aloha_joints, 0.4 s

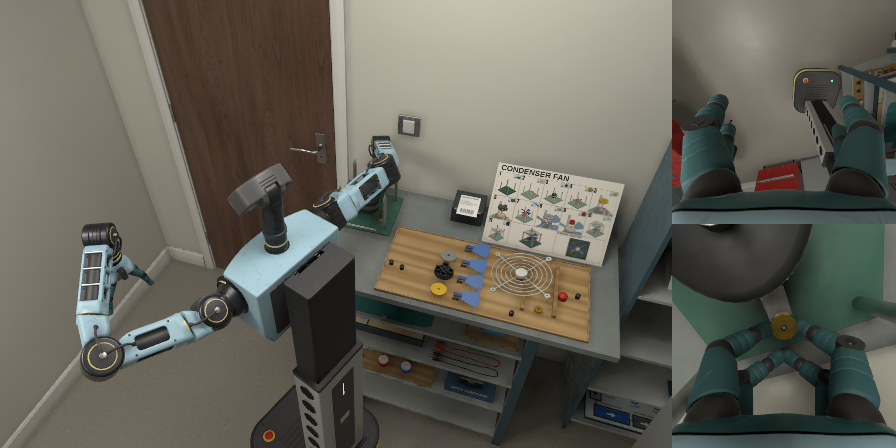R joints 58 98 -87 55 -67 73 132, 241 -724 41, 0 7 -100, 100 0 0, 19, tips 17 -17 130, 19 18 130, -19 5 128, -19 -5 127. L joints 131 79 -97 121 -65 114 -44, 339 321 314, 0 0 -100, 0 -100 0, 112, tips 19 66 131, 19 -66 131, -19 -66 131, -19 66 131. Torso joints 731. Base. Camera -752 657 1457, 48 -54 -69, -77 -64 -4
[2.291, 1.386, -1.696, 2.105, -1.136, 1.995, -0.765, 1.00, 0.019, 0.066, 0.131, 0.019, -0.066, 0.131, -0.019, -0.066, 0.131, -0.019, 0.066, 0.131, 1.019, 1.715, -1.515, 0.964, -1.161, 1.272, 2.308, 0.17, 0.017, -0.017, 0.130, 0.019, 0.018, 0.130, -0.019, 0.005, 0.128, -0.019, -0.005, 0.127, 0.731, 0.000, 0.000, 0.000]

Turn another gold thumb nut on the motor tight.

[2.291, 1.386, -1.696, 2.105, -1.136, 1.995, -0.765, 1.00, 0.019, 0.066, 0.131, 0.019, -0.066, 0.131, -0.019, -0.066, 0.131, -0.019, 0.066, 0.131, 1.019, 1.712, -1.514, 0.958, -1.160, 1.275, 2.324, 0.17, 0.017, -0.019, 0.130, 0.019, 0.020, 0.130, -0.019, 0.007, 0.128, -0.019, -0.007, 0.127, 0.731, 0.000, 0.000, 0.000]
